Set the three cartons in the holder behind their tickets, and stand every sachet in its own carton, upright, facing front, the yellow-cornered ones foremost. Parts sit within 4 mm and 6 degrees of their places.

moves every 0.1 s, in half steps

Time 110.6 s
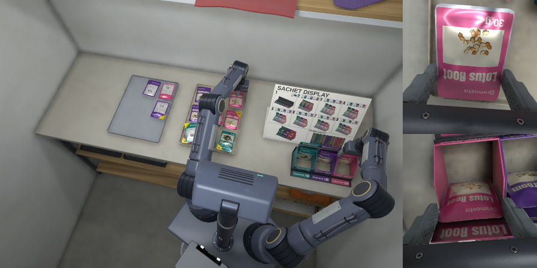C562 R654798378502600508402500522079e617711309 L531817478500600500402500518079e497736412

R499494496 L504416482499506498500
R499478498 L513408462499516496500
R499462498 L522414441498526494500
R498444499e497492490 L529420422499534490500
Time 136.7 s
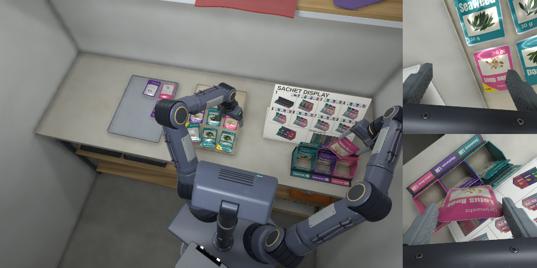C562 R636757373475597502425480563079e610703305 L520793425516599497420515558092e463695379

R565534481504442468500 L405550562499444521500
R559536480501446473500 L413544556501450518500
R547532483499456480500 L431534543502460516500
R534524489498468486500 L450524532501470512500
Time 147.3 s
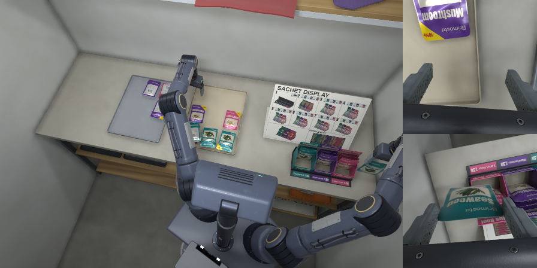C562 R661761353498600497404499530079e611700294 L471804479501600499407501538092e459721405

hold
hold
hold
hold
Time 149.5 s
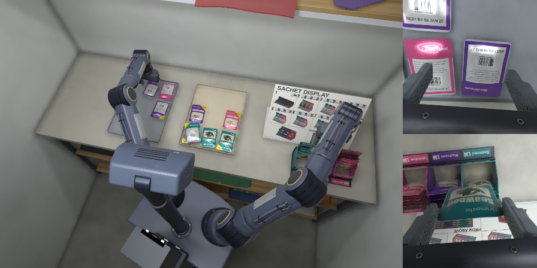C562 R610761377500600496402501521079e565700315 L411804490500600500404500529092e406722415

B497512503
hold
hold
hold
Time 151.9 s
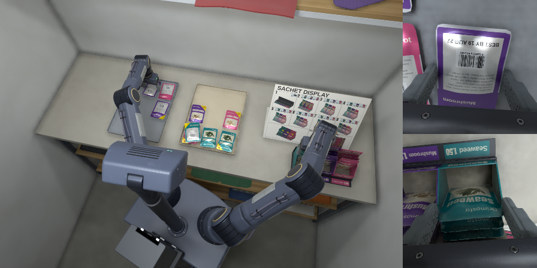C562 R607799381500600497402500521079e569708322 L409823499500600500404500529079e406739425

hold
R500500498500500500503 L501472496
L503444493
R500498498 L510416486500506498500
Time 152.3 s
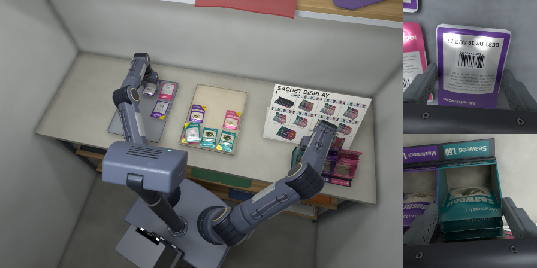C562 R607799381499600497402500521083e569708322 L409818499500600500404500529079e406736424

R500494498 L521404472498514498500
R500480498 L543406447495526495500
R499464496 L561420424492538491500
R499448496 L575436411492546487500
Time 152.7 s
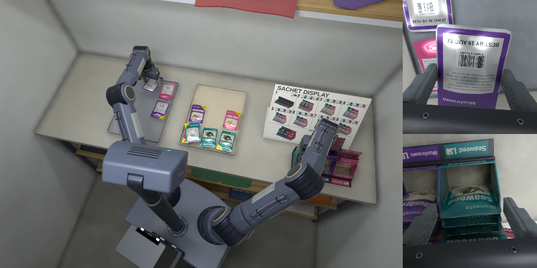C562 R607795381499600497402500521082e568707321 L417799489503600497411504546079e405720415

R494440499502498500507 L582450406491550485500
R462444505505486507500 L586460403492552481500
R427452511511472514500 L590468400494552479500e484460456
R399466514516460521500 L592472400496552476500
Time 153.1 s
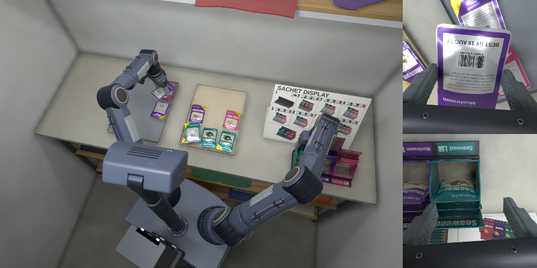C562 R599783382495600501401494511082e564702317 L435790469513599489436517575079e403708404

R385474517520454523500 L592476402495550474500
R380480520524452522500 L596480403497550472500
R380480520526454522500 L597484405501548469500
R376480521530454521500 L598486403502548467500
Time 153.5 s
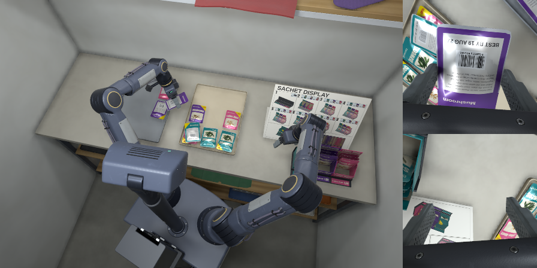C562 R574779387477596512405480475089e561698310 L455786448526595481471526592079e401702397

R378480520532454519500 L598486403504548467500
R382480522531456517500 L597488409506546464500
R378478522534458518500 L601490408507544462500
R376478523537458516500 L603492408509544460500
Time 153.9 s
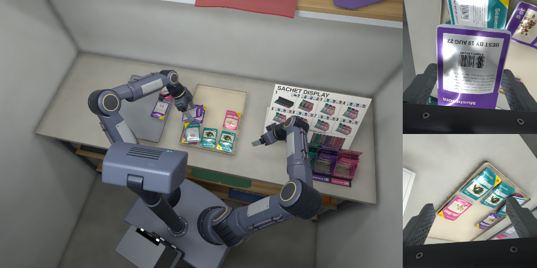C562 R548775392458588524422479441089e559696305 L477784429541587473511525596079e401701394

R380478522539460515500 L603494408511542459500e496516521
R394480519537466512500e514508497 L595496418513536461500e497524529
R404482518534470510500 L588496425514532463500
R423486514530476509500 L572496438511526470500
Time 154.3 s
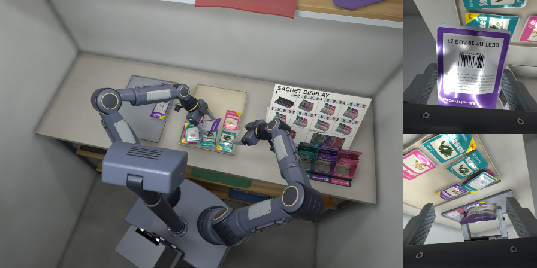C562 R524770396444576533443493418089e561697304 L497783411556576467542508590079e401704399

R445488510521484506500 L555496455508518476500
R470494505513492504500 L530498476
L508498490501502496500
L500498498500500498500
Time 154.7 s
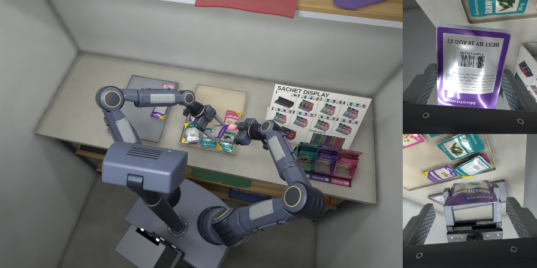C562 R517769398439571536450500414089e562698305 L505783405561571465550500586079e402707403

R500498498
hold
L500498498
hold
R492506501
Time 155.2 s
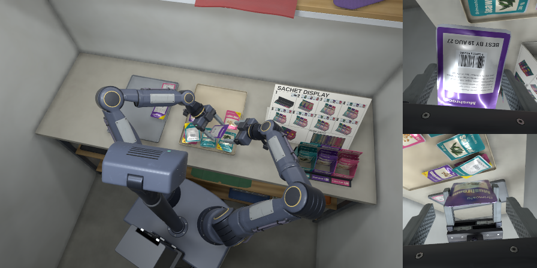C562 R517769398439570536449500414089e562698305 L505783405561571465550500587079e402707403

R479520508
R472528511
R474524511
R479518508
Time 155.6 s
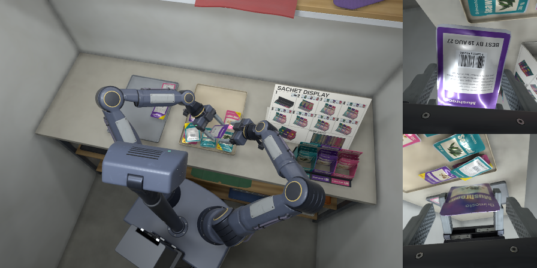C562 R512774400439570536449500414089e564700310 L505783405561571465550500587079e402707403

R485514505
R492508501500500498488
hold
hold
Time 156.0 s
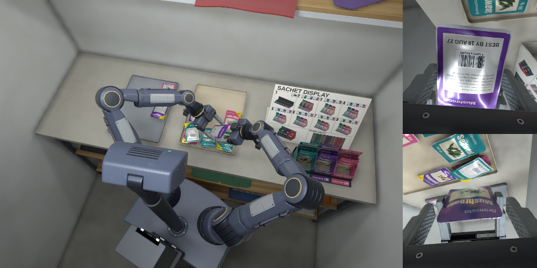C562 R510776401439571536449500414085e564701312 L505783405561571465550500587079e402707403

hold
R498498498
hold
L500500498500500500513
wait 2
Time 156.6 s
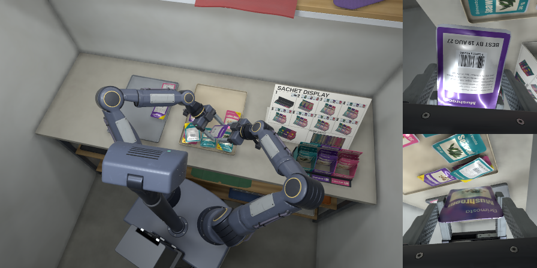C562 R510776401440571536449500414079e564700312 L504783405561571464550500586079e402707403

hold
hold
L500498498
R511488492 L491488504
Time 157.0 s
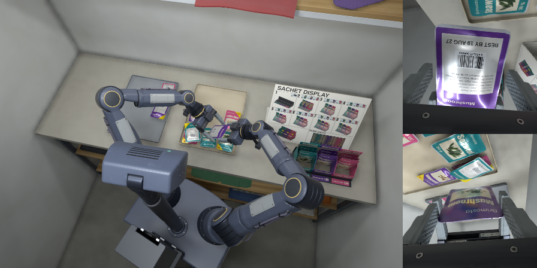C562 R510776401439571536449500414079e564700312 L505783405561571464550500586092e402707403

R529468482 L476472513
R554452472494504499500 L465470521497492507500
R583444465485512497500 L463484531489478520500
R603446463477520494500 L466506539483464531500
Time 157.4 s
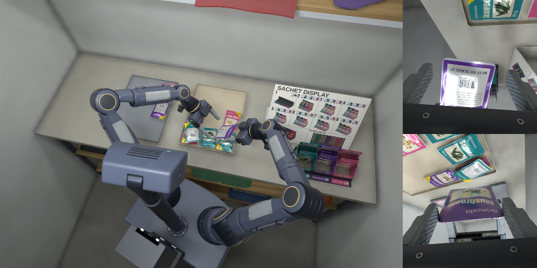C562 R522767396442574535446497416079e560696303 L498778410559574467543506590092e399703398

R615454463472526491500 L473524540481456538500
R621462464468530490500 L475532541481450540500
R628468465467534488500 L477532539483448540500
R630476464467536488500 L475532539484446537500
